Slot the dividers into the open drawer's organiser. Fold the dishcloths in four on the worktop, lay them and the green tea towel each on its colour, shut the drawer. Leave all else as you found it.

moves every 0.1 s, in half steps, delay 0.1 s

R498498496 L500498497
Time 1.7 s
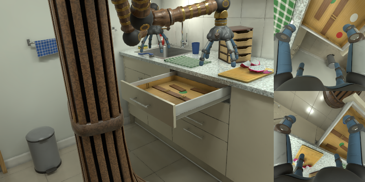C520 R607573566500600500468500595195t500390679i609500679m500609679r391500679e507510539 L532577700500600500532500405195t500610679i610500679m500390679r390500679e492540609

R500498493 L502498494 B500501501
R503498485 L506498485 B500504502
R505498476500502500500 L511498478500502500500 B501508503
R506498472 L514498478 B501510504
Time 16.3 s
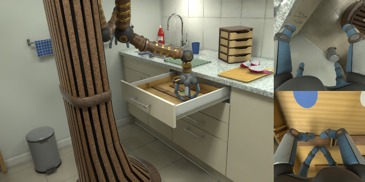C520 R574647615500600499524501597044t500466674i528488672m488529672r471513672e482532595 L465577776500600500552500414195t500610679i610500679m500390679r390500679e442541680

hold
R500498497500500500500
hold
hold
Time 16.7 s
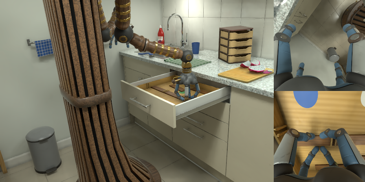C520 R574647614500600499524501597043t500466674i527487672m489529672r472514672e482532595 L465577776500600500552500414195t500610679i610500679m500390679r390500679e442541680

hold
Ri480510489m509478488r520489489
Rt500508496i489510494m508487494r511489494
Rt500492502i509510503m508508503r492490503
Rt500481505i525510507m508524507r476490507
R498500499t500479505i529510507m508528507r472490507
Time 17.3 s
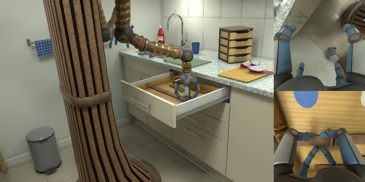C520 R574647615500600499524501597050t500462675i532490673m493532674r468509673e482532595 L465577776500600500552500414195t500610679i610500679m500390679r390500679e442541680

Ri521507504m506520504r478493504
Rt500496500i508504501m504509501r491496501
Ri504503501m503505501r499498501
Rr501500500
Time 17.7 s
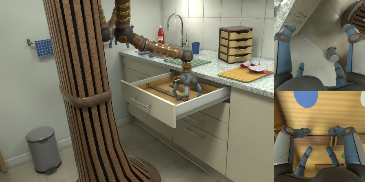C520 R574647615500600499524500597090t500445679i555500679m500554679r444500679e482532595 L465577776500600500552500414195t500610679i610500679m500390679r390500679e442541680

Rm501503500
Ri502502500
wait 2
R497496500
R496488502501502498500m500501501
R494472505503504500500i499499500m500499500
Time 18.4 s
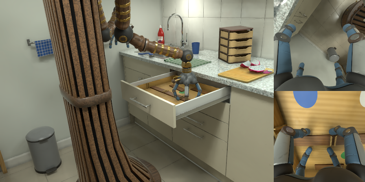C520 R574646615500600500524500597092t500445679i556502679m501557679r445500679e481532595 L465577776500600500552500414195t500610679i610500679m500390679r390500679e442541680

R491460508502506501500m499498500
R488462513500512500500
R485468517500520500500i499499500
R485472521499526502500
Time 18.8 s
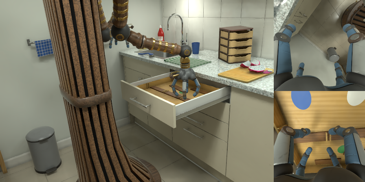C520 R572639618501600501531499595091t500445679i555501679m500555679r445500679e477529598 L465577776500600500552500414195t500610679i610500679m500390679r390500679e442541680

R485476524499528502500
R484480525500528500500
R481482526500528500500
R479482529500528500500e488466536
